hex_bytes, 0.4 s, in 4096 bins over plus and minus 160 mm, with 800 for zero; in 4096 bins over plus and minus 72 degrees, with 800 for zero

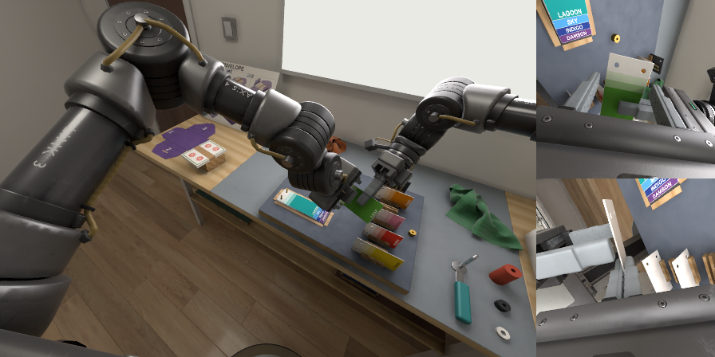R 236 392 330, -58 69 -42, 56 72 41, 1. L 199 388 352, 56 72 41, 58 -70 42, 71. Base. Camera 1351, 0 69 72, 100 0 0

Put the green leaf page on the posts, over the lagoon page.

800800800800800800FFF80280383780080080083E800800800
